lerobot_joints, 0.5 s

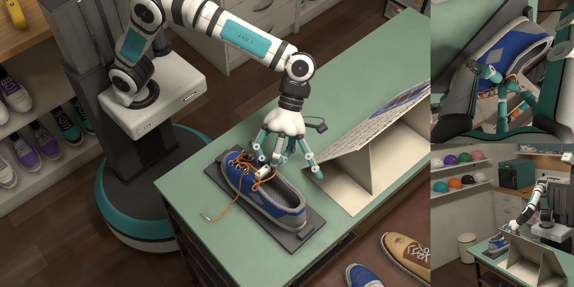R joints -21 20 86 -44 77 123, 651 45 117, 27 -62 -74, -10 -78 62, 12, tips 0 -14 132, 113 -37 129, 9 11 133, -8 12 133, -113 -36 130. Torso joints 453. Base. Camera 1087 -420 1114, -48 33 -81, 66 75 -8
{"j1.pos": -20.8, "j2.pos": 20.4, "j3.pos": 85.5, "j4.pos": -43.8, "j5.pos": 76.7, "j6.pos": 123.1, "grip.pos": 8, "thumb_x.pos": 0.0, "thumb_y.pos": -13.9, "thumb_z.pos": 132.4, "index_x.pos": 112.9, "index_y.pos": -36.7, "index_z.pos": 129.1, "middle_x.pos": 8.6, "middle_y.pos": 11.4, "middle_z.pos": 132.6, "ring_x.pos": -8.4, "ring_y.pos": 11.7, "ring_z.pos": 132.6, "little_x.pos": -112.5, "little_y.pos": -36.4, "little_z.pos": 129.5, "t1.pos": 453.5, "forward.pos": 0.0, "left.pos": 0.0, "turn_left.pos": 0.0}

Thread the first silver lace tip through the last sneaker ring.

{"j1.pos": -20.9, "j2.pos": 21.2, "j3.pos": 85.8, "j4.pos": -45.5, "j5.pos": 76.9, "j6.pos": 125.0, "grip.pos": 7, "thumb_x.pos": 0.0, "thumb_y.pos": -13.7, "thumb_z.pos": 132.6, "index_x.pos": 112.6, "index_y.pos": -36.5, "index_z.pos": 129.6, "middle_x.pos": 7.6, "middle_y.pos": 10.0, "middle_z.pos": 132.3, "ring_x.pos": -7.4, "ring_y.pos": 10.7, "ring_z.pos": 132.6, "little_x.pos": -112.3, "little_y.pos": -36.6, "little_z.pos": 129.7, "t1.pos": 453.5, "forward.pos": 0.1, "left.pos": -0.1, "turn_left.pos": 0.0}
